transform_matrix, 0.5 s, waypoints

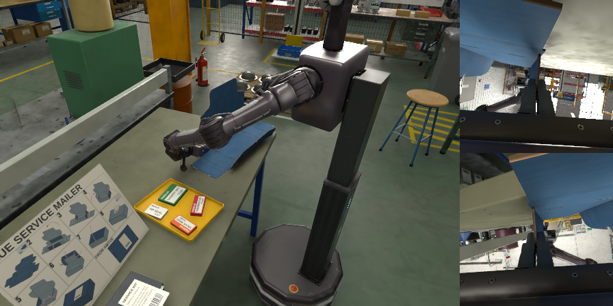R 519 -159 917, 0 93 -37, -100 3 6, 2. L 509 203 917, 5 -92 -38, 99 8 -6, 2. Base. Camera -308 1118 1742, 48 -66 -58, -80 -60 3
right matrix: -0.067 -0.998 0.004 0.519 -0.372 0.029 0.928 -0.159 -0.926 0.061 -0.373 0.917; gripper: 0.002
left matrix: -0.088 0.995 0.052 0.509 0.372 0.082 -0.925 0.203 -0.924 -0.062 -0.377 0.917; gripper: 0.002
base: 0.000 0.000 0.000

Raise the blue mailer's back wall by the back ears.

right matrix: -0.285 -0.956 0.070 0.519 -0.377 0.179 0.909 -0.155 -0.881 0.232 -0.411 0.914; gripper: 0.028
left matrix: -0.318 0.941 0.119 0.508 0.360 0.236 -0.902 0.199 -0.877 -0.244 -0.414 0.912; gripper: 0.028
